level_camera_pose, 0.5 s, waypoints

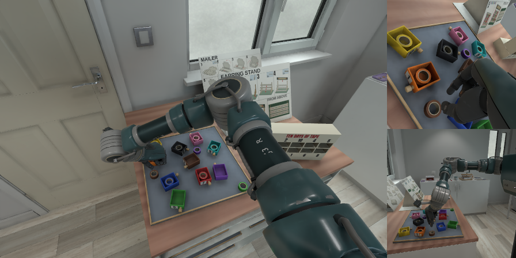R -147 538 390, 0 100 0, 71 0 70, 5, tips 15 33 124, 15 61 126, 6 44 74, -9 40 66, -21 39 59. Base. Head -23 42. Camera 1431, 0 68 74, 100 0 0
R463634348500600500571500570005t500500500i500500500m500500500r500500500l500500500 B500500500 E500500

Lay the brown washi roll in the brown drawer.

R463642348500600500571500570005m500499499l500500499
